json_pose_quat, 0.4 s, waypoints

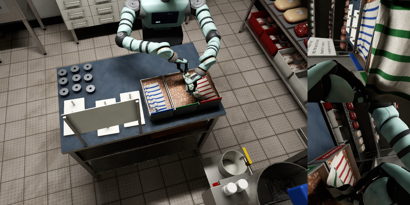R 621 64 995, 45 17 -88, -16 98 11, 0, tips 15 34 103, 18 45 104, 3 38 106. L 773 88 999, 57 10 -82, -18 98 0, 0, tips 13 -35 103, 16 -46 105, 4 -42 104. Base. Camera 1436 -189 2075, -50 4 -87, 8 100 0
{"right": {"position": [0.621, 0.064, 0.995], "rotation": [0.236, -0.068, 0.967, 0.072], "gripper": 0.000, "thumb": [0.015, 0.034, 0.103], "index": [0.018, 0.045, 0.104], "middle": [0.003, 0.038, 0.106]}, "left": {"position": [0.773, 0.088, 0.999], "rotation": [0.302, -0.085, 0.949, 0.028], "gripper": 0.000, "thumb": [0.013, -0.035, 0.103], "index": [0.016, -0.046, 0.105], "middle": [0.004, -0.042, 0.104]}, "base": [0.000, 0.000, 0.000]}

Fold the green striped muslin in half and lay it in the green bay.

{"right": {"position": [0.625, 0.042, 0.986], "rotation": [0.239, -0.069, 0.966, 0.069], "thumb": [0.015, 0.047, 0.098], "index": [0.017, 0.036, 0.100], "middle": [0.004, 0.032, 0.101]}, "left": {"position": [0.778, 0.067, 0.989], "rotation": [0.314, -0.086, 0.945, 0.027], "thumb": [0.014, -0.049, 0.097], "index": [0.016, -0.033, 0.099], "middle": [0.004, -0.040, 0.102]}}
